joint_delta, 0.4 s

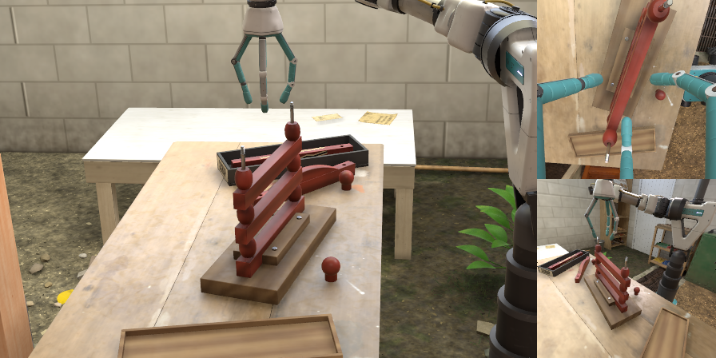R joints 109 57 -83 115 106 -104 -88, 525 -262 1069, 0 1 -100, -85 53 0, 69, tips 0 -41 200, 36 20 199, -35 21 199. Torso joints 313. Base. Camera 495 1457 1612, 2 -92 -39, -100 0 -4

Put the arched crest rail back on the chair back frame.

R494632511515480468427501t500500500i501501500m500500500 T501 B500500500
